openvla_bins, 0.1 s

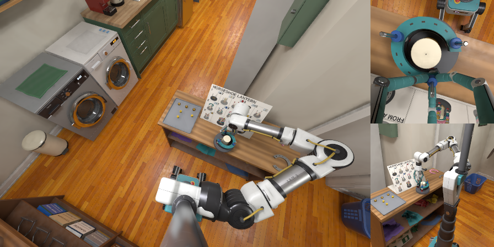R 293 60 980, 0 42 91, -79 -55 26, 14, tips 0 -14 199, 12 7 199, -11 6 200. Base. Camera 1014, 0 -42 -91

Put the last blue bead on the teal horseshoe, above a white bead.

128 128 127 128 128 128 23 128 127 128 129 129 128 127 129 128 128 128 128
